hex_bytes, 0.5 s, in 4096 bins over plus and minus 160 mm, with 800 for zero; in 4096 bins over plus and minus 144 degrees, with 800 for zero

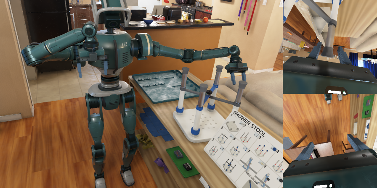R -216 430 982, 0 100 0, 93 0 36, 110. L 607 552 1194, 5 71 -70, 100 -1 7, 54. Base. Camera 909, 2 48 88, 100 -4 0

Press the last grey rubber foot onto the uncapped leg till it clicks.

8008008008008008000007718D42BE800800800833800800800
